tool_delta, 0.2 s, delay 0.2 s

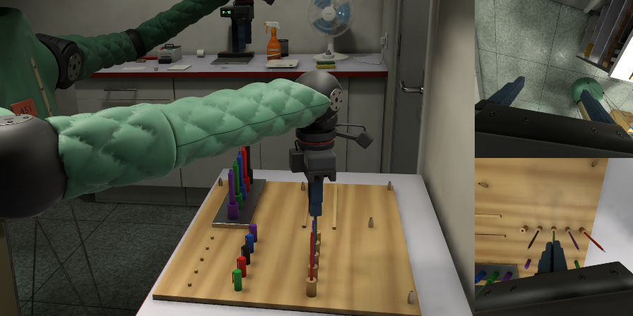R 126 418 885, 0 100 0, 8 0 -100, 3. L 18 235 1812, 0 100 0, -18 0 -98, 110. Base. Camera 555, -1 34 94, 100 4 0

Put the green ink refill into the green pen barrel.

R500500485500500500497 L500500500500500500500 B500500500
